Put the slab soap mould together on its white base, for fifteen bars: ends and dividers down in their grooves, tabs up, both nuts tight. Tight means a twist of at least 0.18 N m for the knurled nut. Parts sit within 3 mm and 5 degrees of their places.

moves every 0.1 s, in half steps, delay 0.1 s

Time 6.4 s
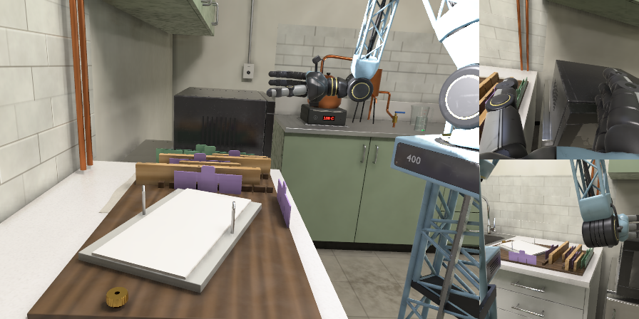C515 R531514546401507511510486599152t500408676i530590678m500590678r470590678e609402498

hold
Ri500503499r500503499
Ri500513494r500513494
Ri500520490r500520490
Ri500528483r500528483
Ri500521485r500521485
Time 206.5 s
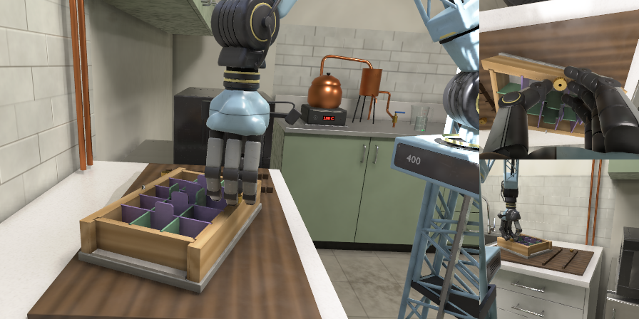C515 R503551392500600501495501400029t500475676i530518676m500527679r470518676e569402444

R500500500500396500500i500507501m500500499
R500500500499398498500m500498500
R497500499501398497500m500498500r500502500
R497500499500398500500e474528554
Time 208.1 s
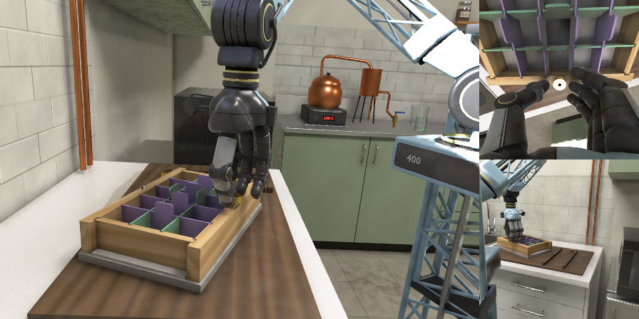C515 R503551392500600501531499595036t500469676i530528678m500529678r470529678e550428482

R500502500500404500500
R503502501500404500500e480552534
R503500501500406500500
R502500499502406499500
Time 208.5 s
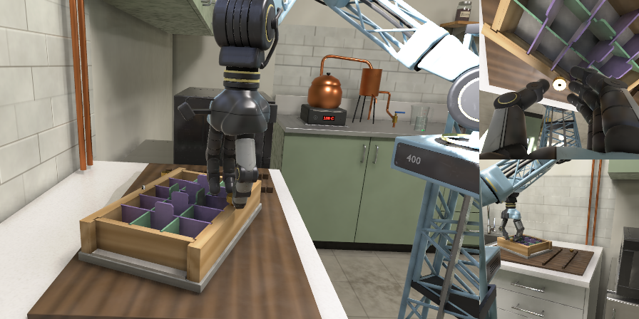C515 R503551392500600501465499594036t500469676i530528678m500529678r470529678e546438489

R500500500502406499500
R500500500502406499500
R501500502499406498500
R501500502499408498500e484552523
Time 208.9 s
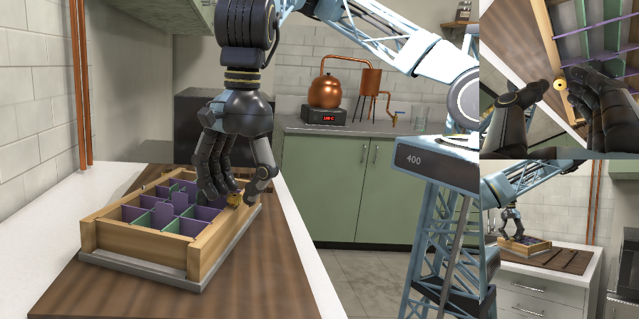C515 R503551392500600501415499552036t500469676i530528678m500529678r470529678e543447494

R501502502500408500500
R500502500502410499500
R500500500502410499500
R500500500500434500500
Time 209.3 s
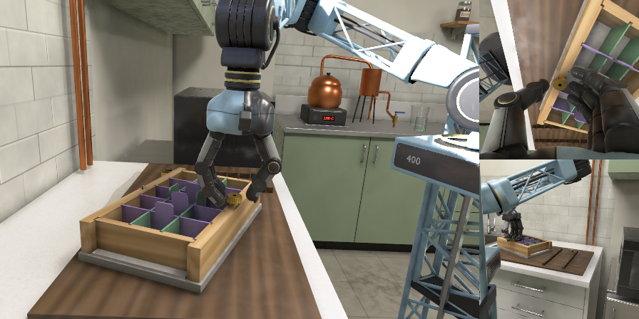C515 R503551392500600501400500490036t500469676i530528678m500529678r470529678e540457499

R501500502500468500500
R500500500
hold
hold
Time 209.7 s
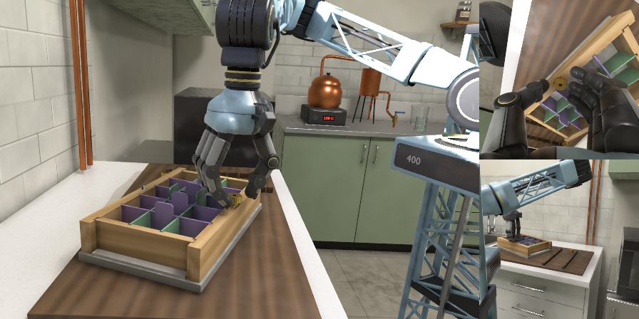C515 R503551392500600501408500461036t500469676i530528678m500529678r470529678e539460500

R500504500500502500500t500503500i500498500m500497500r500498500
R499508498t500505500i500495500m500494500r500494500
R499510498500502500500t500505500i500491500r500491500
R499504498500508500500t500505500i500496500m500494500r500495500
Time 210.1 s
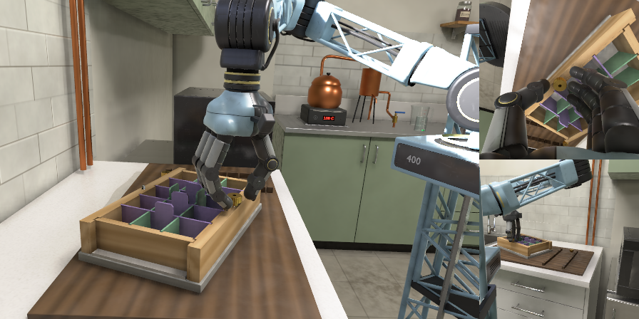C515 R503552392500600501408500462031t500471676i530526678m500526678r470527678e538461499

R500500500500536500500t500505500i500496500m500494500r500495500
R500500500500568500500t500502500i500501500m500499500r500500501e506474491
R500500500500588500500t500504498i500498499m500497498r500498499
R500500500501592502500t500508497i500496499m500495498r500497499
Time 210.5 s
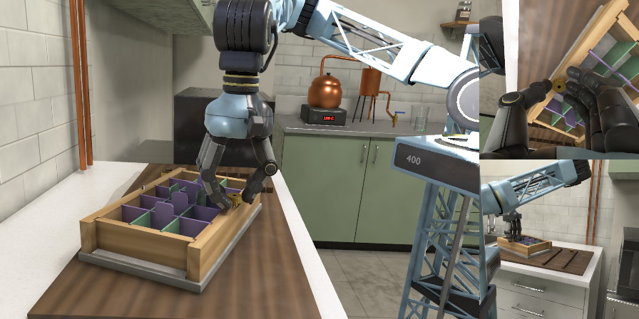C515 R503553392500600501401500485025t500475676i530521678m500523679r470520678e539458498

R502500499501592502500t500511496i500495499m500492498r500495498
R502498499499592503500i500496499m500492498e513462484
R500498500498592501500t500510497i500497499m500491497r500496499
R498500501498592501500m500489497
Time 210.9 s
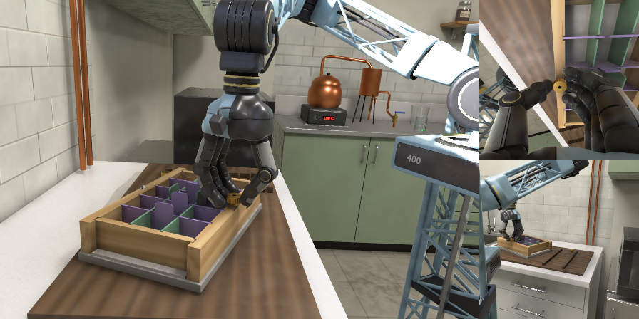C515 R503553392500600502412499547023t500478675i530517677m500524679r470516677e541450495

R497498499500592500500i500498500
R500498500500594500500t500510497
R498498501500594500500
R498498501499596503500
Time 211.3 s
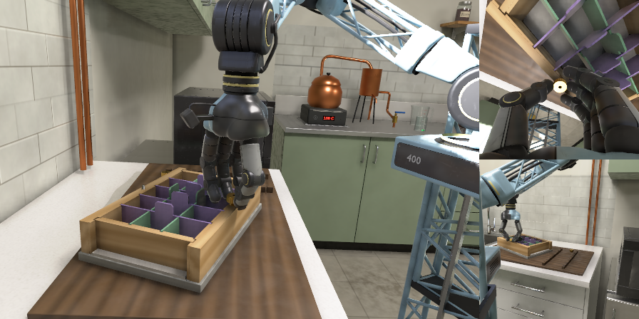C515 R503553392500600501458499591023t500478675i530515676m500524679r470514676e544441490

R498498501499596503500
R500498500500596500500
R500498500500598500500
R498498501500600500500
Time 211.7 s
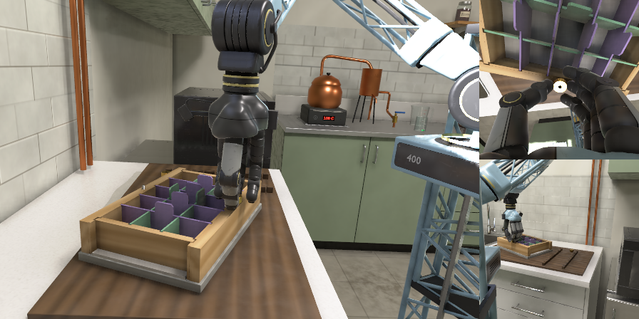C515 R503553392500600501524499597023t500478676i530514676m500524679r470514676e548431483

R501498502499600503500
R501498502499600503500
R501498502501600502500t500508497
R501498502500602500500
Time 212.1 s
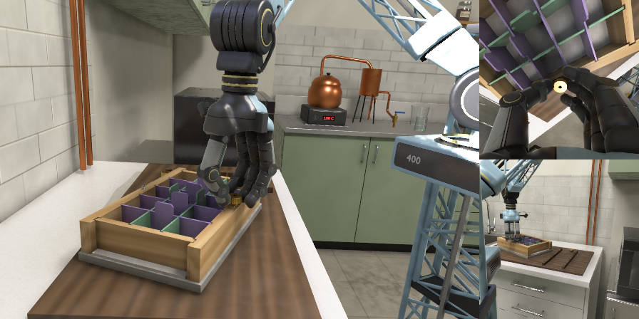C515 R502553392500600501581499559023t500478676i530514676m500524679r470514676e553421475

R501498502500602500500
R501498502499602503500
R500498500501602502500
R502498499501604502500e524470454
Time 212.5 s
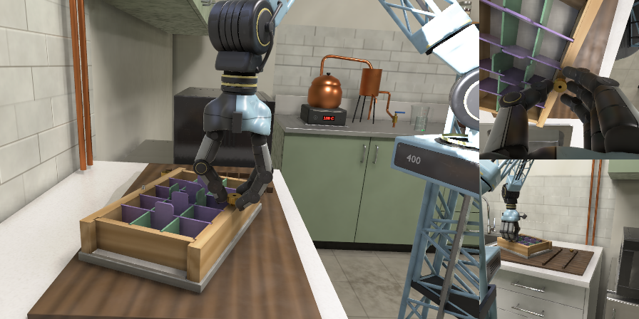C515 R502553392500600501600500491023t500478676i530514676m500524679r470514676e558413465

R500498500500604500500
R501498502498604501500
R502498499501602502500
R502498499501602502500
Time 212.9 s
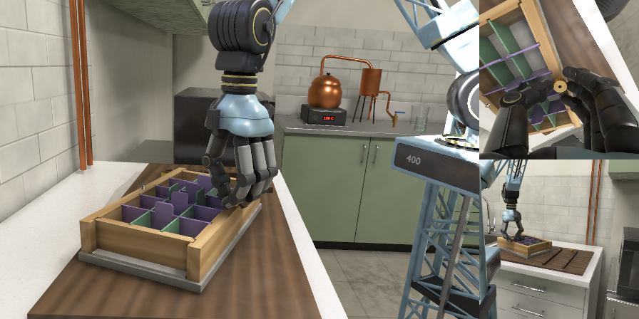C515 R503553392501600501569500427023t500478676i530514676m500524679r470514676e562408456

R502498499501602502500
R500498500501604502500
R500498500501604502500
R502498499501604502500t500504499m500495499
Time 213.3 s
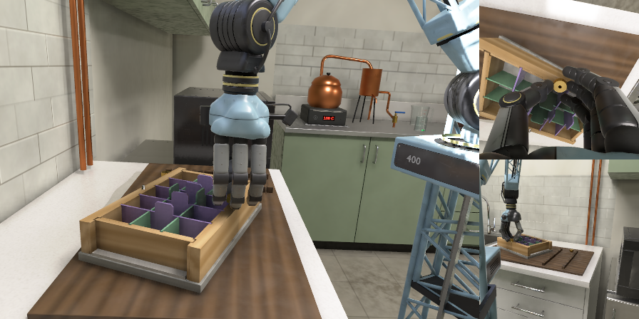C515 R503553392500600501503501400023t500478676i530514676m500524679r470514676e567403445

R502498499501602502500t500499500m500500501
R500498500500572500500i500501500m500501500r500501500
R498496501500500500500
R498494501500432500500t500500499i500502500m500501499r500502500e491506533
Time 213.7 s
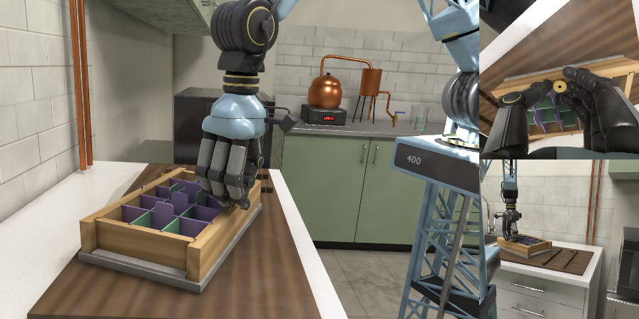C515 R503552392500600501442501419026t500476676i530514676m500525680r470514676e570401437

R500494500500400500500t500499499i500503500m500502499r500503500
R500496500499396498500t500495500i500507501m500505500r500507501
R500498500499396498500t500493500i500510501m500505500r500511501
R498498501499396498500t500495500i500510501m500502499r500510501
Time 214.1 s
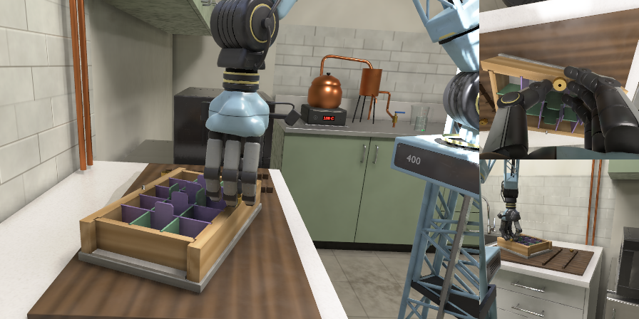C515 R503551392500600501494501400029t500474675i530518677m500527679r470518676e568403444

R498500501502396499500t500497500r500507501
R499500498500396500500
R501500497499398498500
R500500500499398498500e476530556
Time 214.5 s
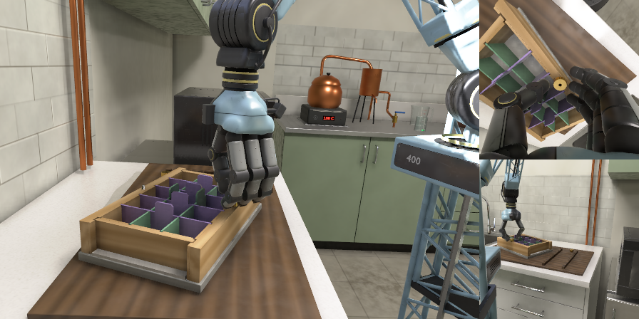C515 R503551392500600501562501422036t500469676i530528678m500529678r470527678e564406453

R498500501500398500500r500501500
R499500498500396500500
R501500497500396500500
R499502498499398498500
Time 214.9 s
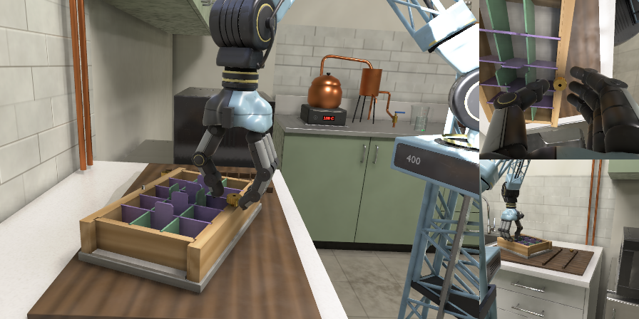C515 R503551392500600501598500482036t500469676i530528678m500529678r470528678e560412464

R500502500501398497500
R502500499502398499500
R502500499500400500500
R502500499499400498500e474550550
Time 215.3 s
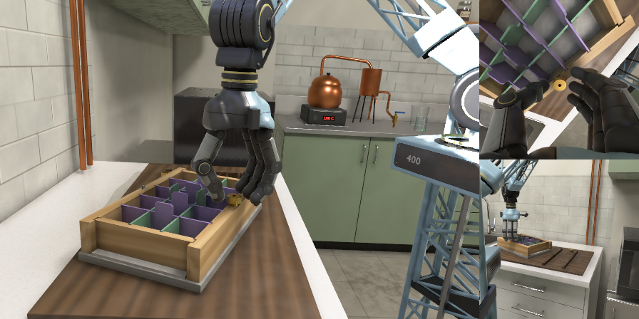C515 R502551392500600501586499552036t500469676i530528678m500529678r470529678e554420474

R500502500499402498500
R500502500500402500500
R503500498500402500500
R503500498500404500500
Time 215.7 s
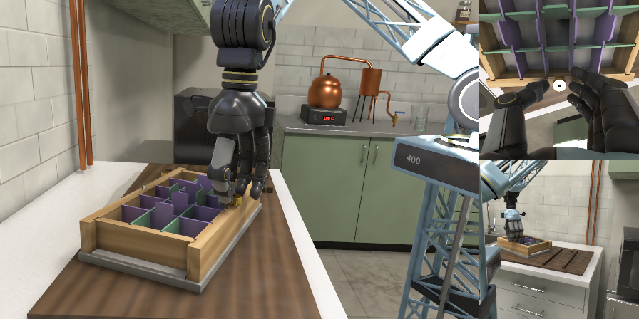C515 R502551392500600501532499595036t500469676i530528678m500529678r470529678e550430483

R500500500501404497500
R500502500501406497500
R502500499500406500500
R501500502500406500500e482552530
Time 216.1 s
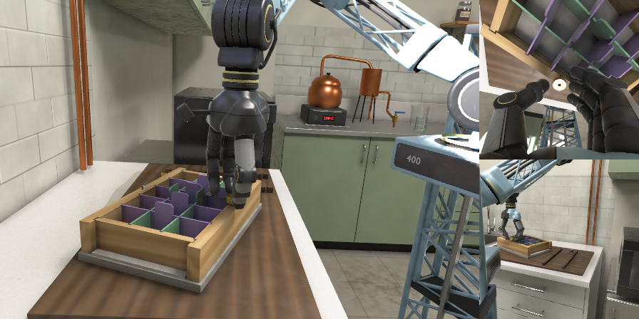C515 R503551392500600501466499594036t500469676i530528678m500529678r470529678e545439489

R501500502500406500500
R501502502501408497500
R502500499502410499500
R500500500500410500500
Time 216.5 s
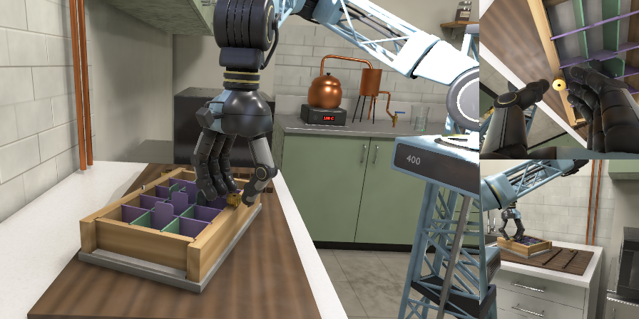C515 R503551392500600501416500554036t500469676i530528678m500529678r470529678e542449495

R500500500500408500500
R501502502501408497500
R500500500502410499500e484548516
R500500500500432500500
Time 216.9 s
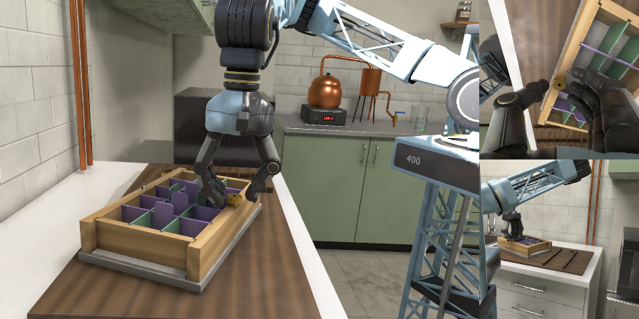C515 R503551392500600501400500493036t500469676i530528678m500529678r470529678e539457498

R498500501500466500500
hold
R502500499
hold
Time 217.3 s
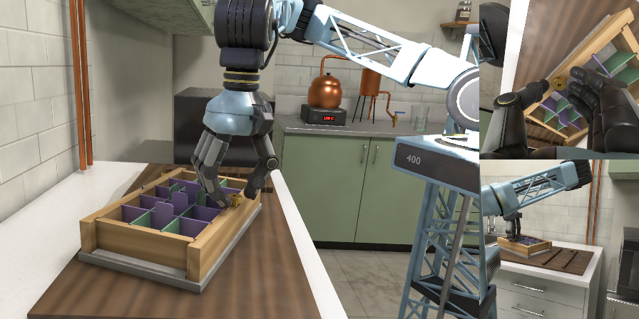C515 R503551392500600501407500462036t500469676i530528678m500529678r470529678e538462500

hold
hold
R500504500t500503500i500497500m500497500r500497500
R501508502t500507500i500494500m500493500r500493500
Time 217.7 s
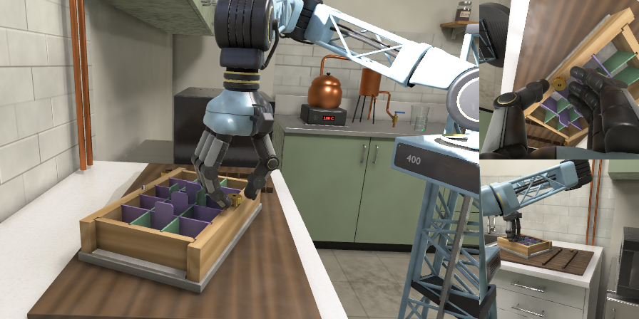C515 R503551392500600501407500463036t500469676i530528678m500529678r470529678e538462500

R501508502t500510500m500490500r500490500
R500504500500506500500t500504500m500496500r500495500
R502502499500536500500t500504500i500496500m500501500r500496500
R502500499500568500500t500501499i500501500m500499499r500501500
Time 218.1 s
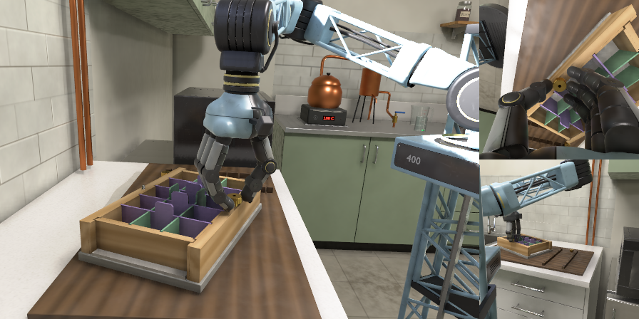C515 R503553392500600501406500466025t500476676i530522678m500524678r470520678e538463500

R502500499500588500500t500505499i500499500m500496499r500498500
R500498500498592501500t500508497i500498499m500493498r500496499
R499500498498592501500t500511496i500495499m500491498r500495498
R500498500500592500500i500496499
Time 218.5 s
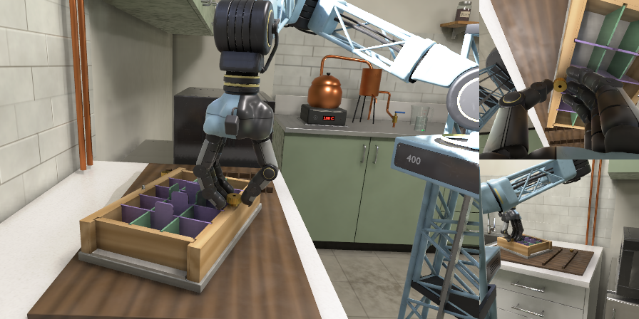C515 R503553392500600501403500525023t500478675i530520677m500524678r470518677e540455497

R499500498500592500500m500491498r500497499
R497498499501592502500e514458481
R498498501501592502500
R498498501500594500500
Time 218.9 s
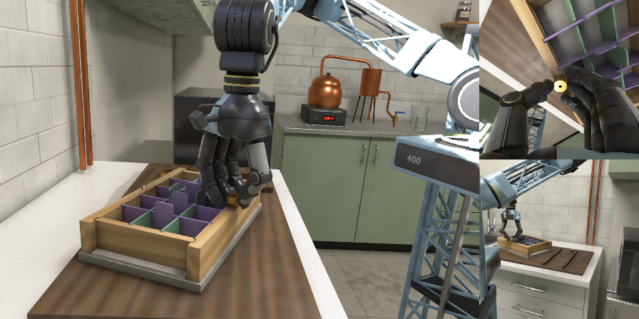C515 R503553392500600501438499578023t500478675i530518677m500524678r470514676e542446493

R498498501498596501500m500490497
R498498501498596501500
R499498503501596502500
R499498503500596500500
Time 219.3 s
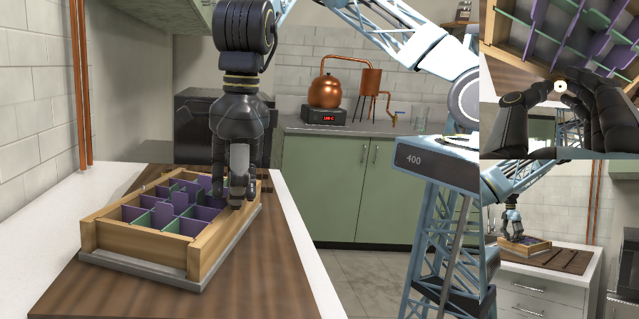C515 R503553392500600501500499600022t500478675i530517677m500524678r470514676e546437488

R499498503500598500500t500510497i500499500
R499498503500598500500
R499498503501598502500
R499498503501600502500
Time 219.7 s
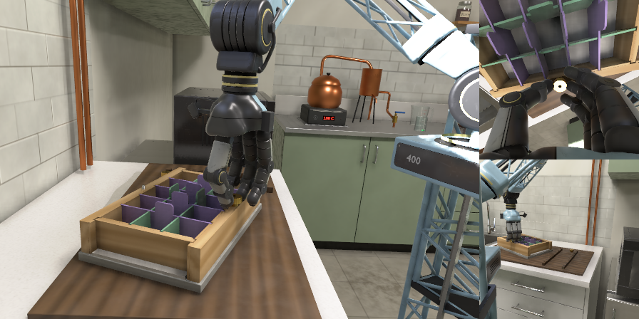C515 R503553392501600501563499578022t500478675i530517677m500524678r470514676e550428480

R501498504501602502500e525458458
R502498503500604500500
R502498503500604500500
R502498503500604500500
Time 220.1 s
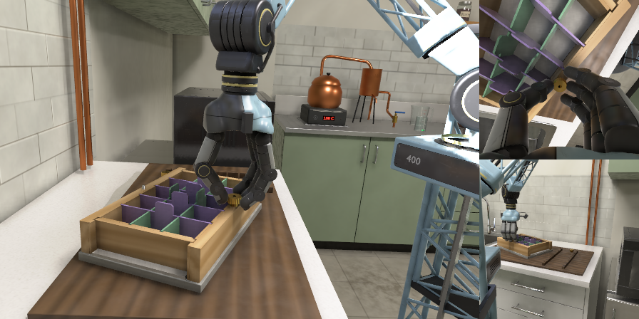C515 R502553392500600501598499517022t500478675i530517677m500524678r470514676e555419472

R502498503501602502500
R502498503501602502500
R503498501501602502500
R503498501500604500500
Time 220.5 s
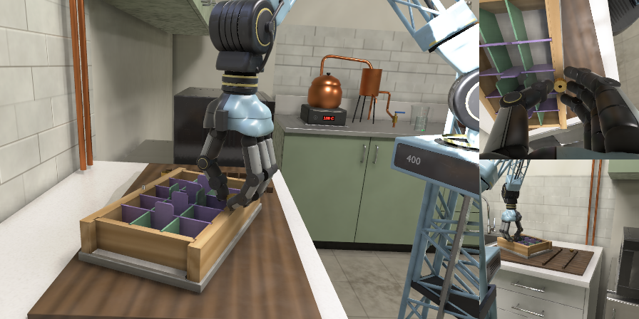C515 R502553392500600501586500448022t500478675i530517677m500524678r470514676e560411461

R504498502500604500500
R503498501500604500500
R503498501501604502500
R503498501501602502500e519480457
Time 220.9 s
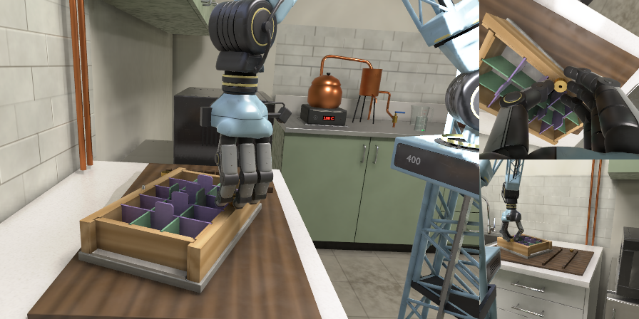C515 R503553392500600501529500404022t500479675i530517677m500524678r470514676e564406451

R504498499501602502500i500499500m500489497r500499500
R502498499500604500500t500504499m500495499
R502498499500604500500t500499500i500501500m500499500r500501500
R502496499500572500500m500501500
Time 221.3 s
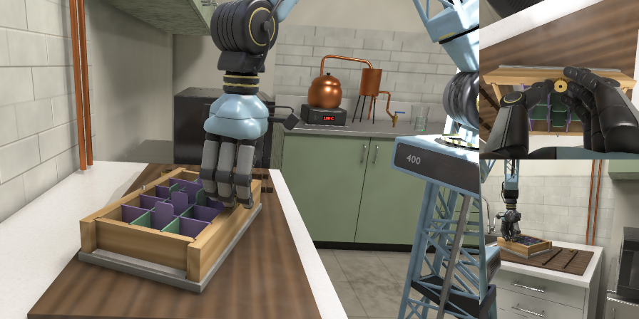C515 R503552392500600501450501413024t500478676i530516677m500525679r470513676e569402440

R500496500500498500500t500499500i500502500r500502500
R498496501500432500500i500502500m500501499r500502500
R498494501500400500500t500499499i500502500m500501499r500503500
R500494500500396500500t500495500i500506501m500505500r500507501
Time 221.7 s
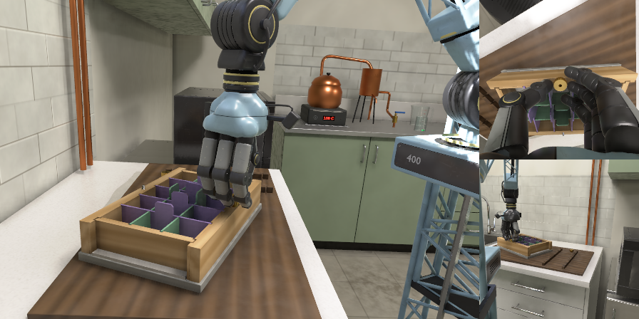C515 R503552392500600501466501406026t500477676i530518677m500526678r470516676e569401441

R500496500500396500500t500492500i500508501m500505500r500510501e481518550
R500500500500396500500t500494500i500508501r500510501
R498502501501396497500m500501500r500507501
R499500498501398497500m500498500
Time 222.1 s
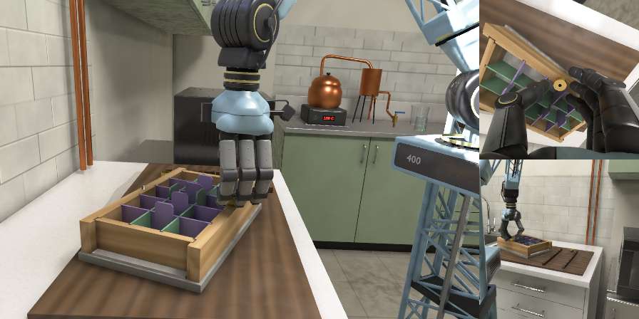C515 R503551393500600501538501408037t500470676i530526678m500531678r470526677e566404450

R499500498499398498500i500502500
R499500498500398500500
R500500500500396500500
R499500498500396500500
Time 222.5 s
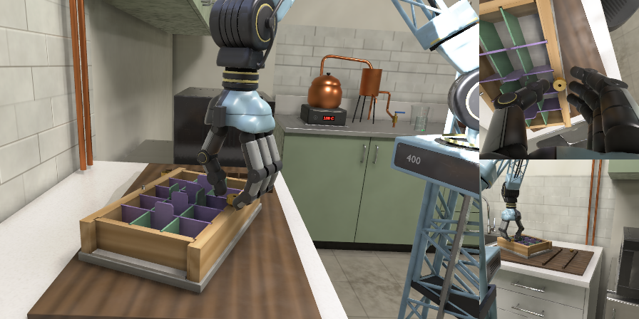C515 R503551392500600501590501456036t500470676i530528678m500529678r470528678e561409460

R500500500499398498500e474540557
R500500500499398498500
R500502500499398498500
R501502497500398500500
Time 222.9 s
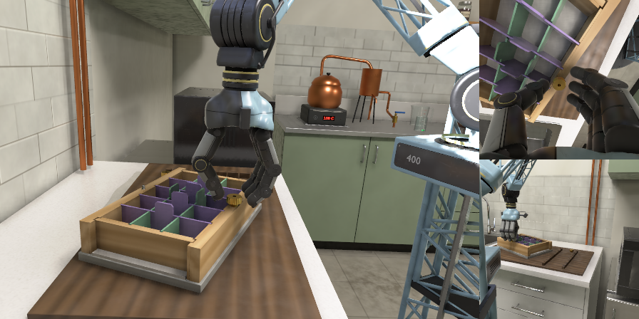C515 R503551392500600501596499526036t500470676i530529678m500529678r470528678e556417471

R502502499500398500500
R502500499500400500500
R500500500500402500500
R502500499500402500500
